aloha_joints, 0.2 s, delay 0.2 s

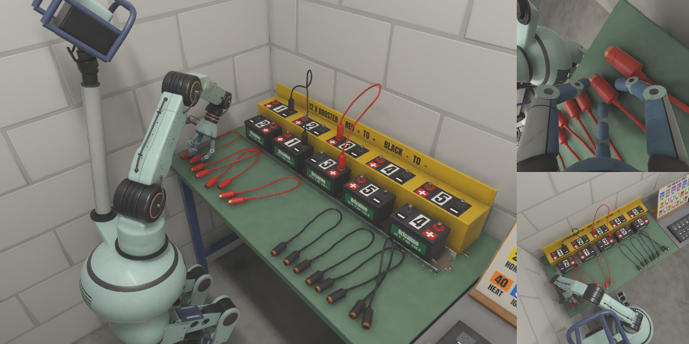R joints -33 36 82 10 89 22, 304 290 30, -64 -10 -76, 75 12 -65, 43, tips 0 -30 146, 25 14 146, -25 15 147. Torso joints 126. Base. Camera -265 -962 949, 46 65 -61, 79 -61 -5
[-0.583, 0.630, 1.428, 0.173, 1.557, 0.390, 0.30, 0.000, -0.030, 0.146, 0.025, 0.014, 0.146, -0.025, 0.015, 0.147, 0.126, 0.000, 0.000, 0.000]

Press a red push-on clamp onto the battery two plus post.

[-0.582, 0.641, 1.442, 0.172, 1.530, 0.385, 0.08, 0.000, -0.015, 0.146, 0.012, 0.007, 0.147, -0.013, 0.008, 0.146, 0.126, 0.000, 0.000, 0.000]
